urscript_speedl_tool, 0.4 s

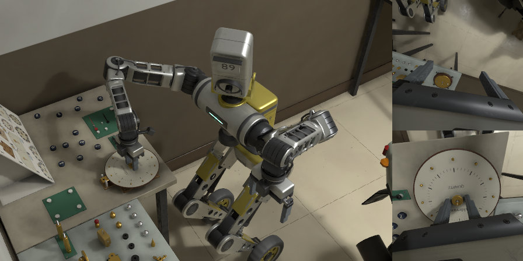R -225 1422 1256, 0 100 0, 65 0 -76, 33. L 206 1135 858, 0 100 0, 62 0 -78, 110. Base. Camera 1469, 1 70 71, 100 -1 0

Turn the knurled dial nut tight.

speedl(in_tool([0.000, 0.000, 0.000, 0.00, 0.00, -0.01]), a=5) # right
rq_move(223) # right
speedl(in_tool([0.000, 0.000, 0.000, 0.00, 0.00, 0.00]), a=5) # left
rq_move(0) # left
set_base([0.000, 0.000, 0.000])
